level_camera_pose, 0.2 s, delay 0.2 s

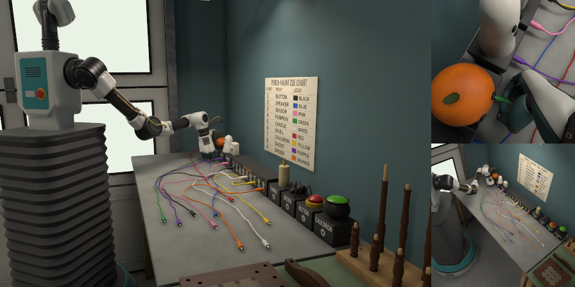R -27 405 1708, 8 79 61, 24 57 -78, 1, tips 16 35 106, 19 56 107, 6 45 62, -10 43 56, -22 41 51. Base. Camera 419, 0 19 98, 100 2 0
R493601677508579561524557422001t500500500i500500500m500500500r500500500l500500500 B500500500

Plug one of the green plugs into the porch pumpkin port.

R494601677509579561524557422000t503511495i502490494m500500501r500499500
